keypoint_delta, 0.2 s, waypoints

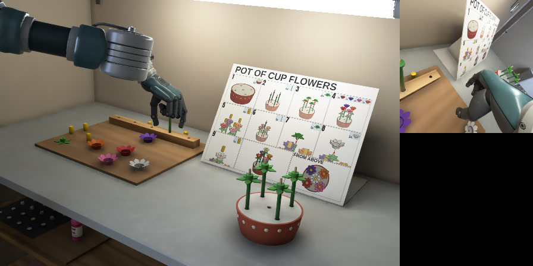R -73 429 1261, 2 100 0, 97 -2 -25, 38, tips 15 11 124, 15 83 125, 6 44 74, -10 40 66, -22 39 59. Base. Camera 543, 1 34 94, 100 -3 0

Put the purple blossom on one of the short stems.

R472512547496500498505500501t500500500i500501500m500500500r500500500l500499500
